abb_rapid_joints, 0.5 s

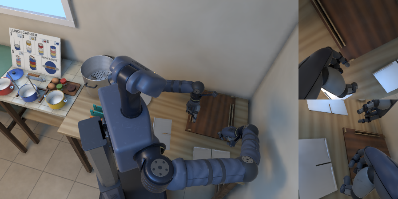R joints 83 16 -117 61 -51 53 100, 562 -61 133, 4 -17 -99, -29 94 -17, 11, tips 17 28 106, 18 66 107, 6 43 74, -10 40 66, -21 39 60. L joints 28 29 -35 98 51 -102 100, 458 130 140, -34 -66 -67, -32 -59 74, 27, tips 15 -18 124, 15 -76 126, 6 -44 75, -10 -40 66, -21 -39 60. Torso joints 877. Base. Camera -55 -466 1325, 21 56 -80, 94 -33 1
T_ROB_R: MoveAbsJ [82.8,16.3,-116.9,61.1,-50.9,52.8,100.3], vmax, fine, tool0;
T_ROB_R: g_MoveTo 11.5;
T_ROB_R: Set_thumb [17.3,28.4,106.1];
T_ROB_R: Set_index [17.6,66.3,107.3];
T_ROB_R: Set_middle [6.2,43.5,74.2];
T_ROB_R: Set_ring [-9.6,39.9,66.1];
T_ROB_R: Set_little [-21.1,39.1,59.8];
T_ROB_L: MoveAbsJ [28.3,28.6,-35.3,98.1,50.7,-102.1,100.5], vmax, fine, tool0;
T_ROB_L: g_MoveTo 27.1;
T_ROB_L: Set_thumb [14.6,-17.7,124.1];
T_ROB_L: Set_index [15.2,-76.0,125.5];
T_ROB_L: Set_middle [6.1,-43.5,74.8];
T_ROB_L: Set_ring [-9.5,-40.0,66.3];
T_ROB_L: Set_little [-21.3,-39.1,60.0];
Set_torso [877.4];
Set_base [0.0,0.0,0.0];

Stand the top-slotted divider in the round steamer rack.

T_ROB_R: MoveAbsJ [81.1,15.2,-127.4,63.2,-54.1,30.1,132.7], vmax, fine, tool0;
T_ROB_R: g_MoveTo 11.2;
T_ROB_R: Set_thumb [17.3,28.3,106.1];
T_ROB_R: Set_index [17.5,66.4,107.3];
T_ROB_R: Set_middle [6.2,43.9,74.2];
T_ROB_R: Set_ring [-9.7,39.9,66.4];
T_ROB_R: Set_little [-20.9,39.1,60.1];
T_ROB_L: MoveAbsJ [37.6,13.2,-38.7,74.0,48.9,-95.7,96.1], vmax, fine, tool0;
T_ROB_L: g_MoveTo 27.7;
T_ROB_L: Set_thumb [14.4,-16.9,124.2];
T_ROB_L: Set_middle [6.1,-43.7,74.3];
T_ROB_L: Set_ring [-9.5,-39.9,66.2];
T_ROB_L: Set_little [-20.9,-39.2,59.5];
